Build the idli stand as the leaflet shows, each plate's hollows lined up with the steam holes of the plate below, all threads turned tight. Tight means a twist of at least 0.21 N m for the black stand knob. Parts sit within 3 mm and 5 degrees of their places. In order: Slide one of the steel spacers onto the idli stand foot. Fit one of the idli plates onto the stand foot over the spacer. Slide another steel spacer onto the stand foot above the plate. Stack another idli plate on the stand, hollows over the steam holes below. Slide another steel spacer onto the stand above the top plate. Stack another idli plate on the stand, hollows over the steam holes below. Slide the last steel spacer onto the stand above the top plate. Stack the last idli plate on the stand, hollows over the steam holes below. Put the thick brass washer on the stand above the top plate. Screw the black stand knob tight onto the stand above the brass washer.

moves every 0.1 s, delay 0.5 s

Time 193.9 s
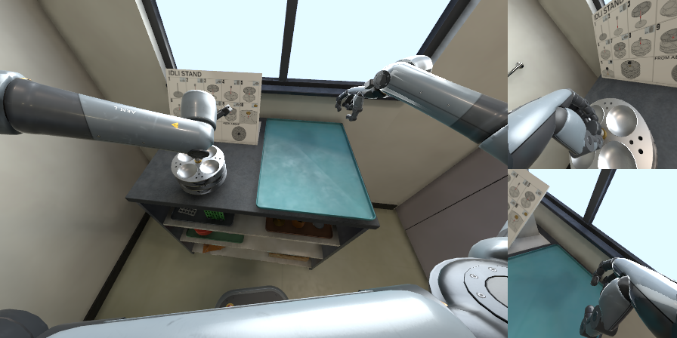C550 R586593394483598498487500599022t517520607i526573609m506543574r487540567e612548282 L450600352500600500575500434023t516474623i525434624m506434624r487459558e399518290 E495550

L501502501500544500500
L501502501500540499500
L500502502501535499500
L500502502501531500500
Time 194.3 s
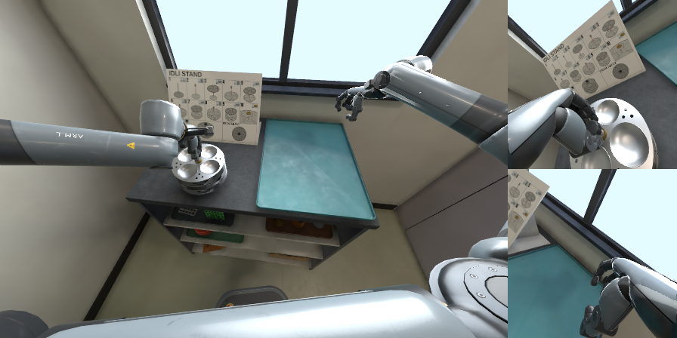C550 R586593394483598498487500599022t517520607i526573609m506543574r487540567e612548282 L451600352500600499507499400023t516474623i525435624m506434624r487458557e385521276 E495550

L500502503501530500500
L500503503500533500500e498517510
L500503502500536500500e495531513
L500502501500539500500e498534518
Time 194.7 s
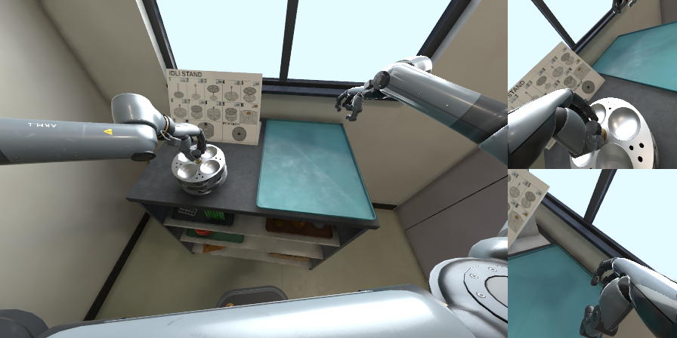C550 R586593394483599498487500599022t517520607i526573609m506543574r487540567e612548282 L451600352499600498453498412023t516474623i525435624m506434624r486458557e381520269 E495550

L500503501500545500500
L500503501500550500500
L500503501500552500500
L501503501499551500500t500481495m500507498r500499500e526516534
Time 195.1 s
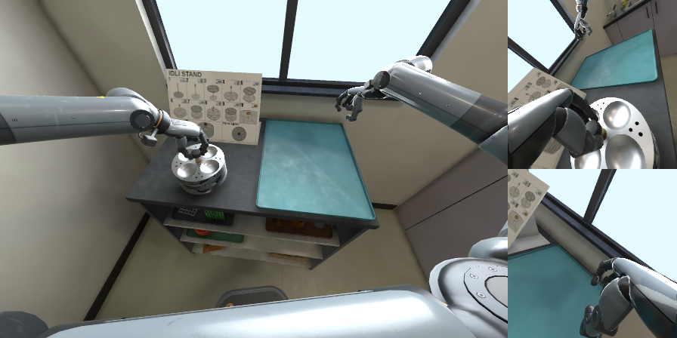C550 R586593394483599498487500599022t517520607i526573609m506543574r487540567e612548282 L450600352499600499414499448023t517474624i525435624m506434624r486458557e382522272 E495550

L501503500499543500500
L501503500499532500500
L501503500499517500500
hold
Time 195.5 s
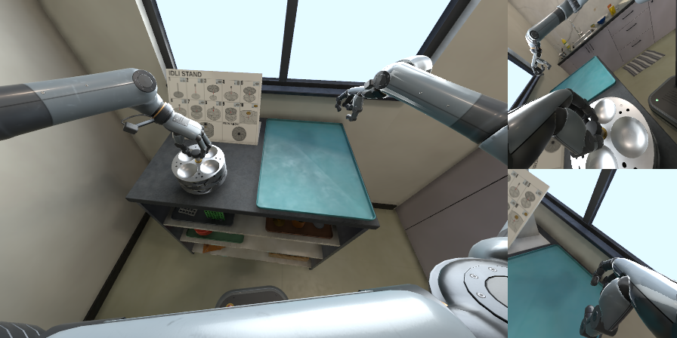C550 R586593394483599498487500599022t517520607i526573609m506543574r487540567e612548282 L451600352499600501401499513023t517474624i525434624m506434624r486458557e384534281 E495550

L501503500500501500500
hold
L501502500t500487497i500506499m500505499
L501501500t500497500i500501500m500501500
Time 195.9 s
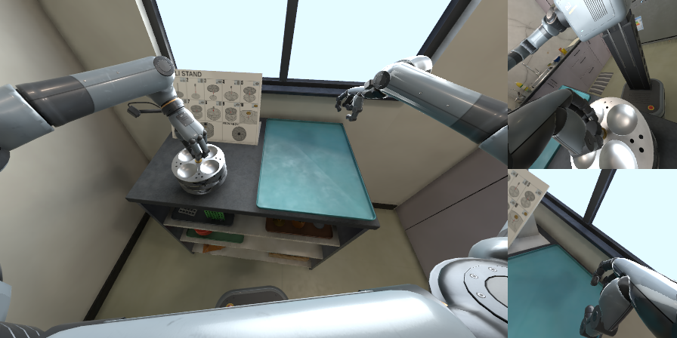C550 R586593394483599498487500599022t517520607i526573609m506543574r487540567e612548282 L451600352499600500423499563023t517474624i525435624m506434624r486457557e394539292 E495550

L501500500t500501500i500499500m500499500
L500500500t500501500i500499500m500499500
L500500500500498500500t500501500i500498500m500498500e500495499
L501499500500492500500t500502500i500497500m500497500
L501499500500487500500t500504500i501494500m500494500r500501502
L500499500500485499500t500504499r500501505
L500499500500483499500m500497500r500501505
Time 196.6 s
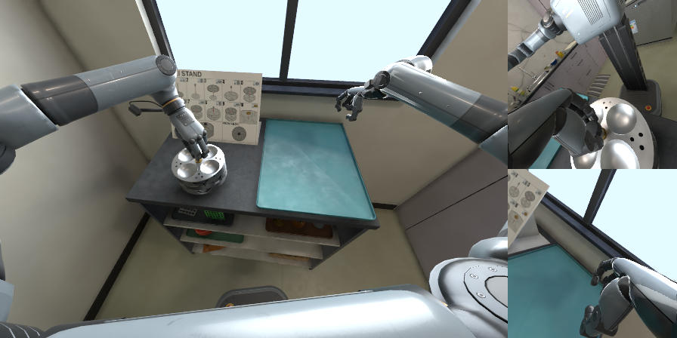C550 R586593394483599498487500599022t517520607i526573609m506543574r487540567e612548282 L451600352499600500424499565026t517476624i525434624m506433625r486457557e395539293 E495550

L500500501500479500500t500501500r500501505
L500500501500476500500r500501505
L501500501500474500500t500499500r500501504e487491482
L500500500501471500500
